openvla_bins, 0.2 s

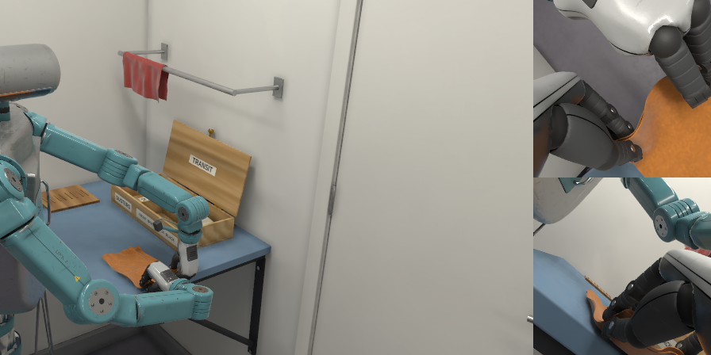R -329 290 1544, -56 38 73, -38 -91 18, 0, tips 16 38 125, 23 49 125, 4 47 125. L -263 273 1603, -52 47 71, -44 -86 26, 0, tips 15 -37 125, 22 -50 126, 4 -47 125. Base. Camera 1675, 9 -93 -36

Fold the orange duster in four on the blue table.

127 125 128 123 129 123 0 128 128 128 128 128 128 128 128 128 126 123 129 123 130 123 0 128 128 128 128 128 128 128 128 128 128 128 128
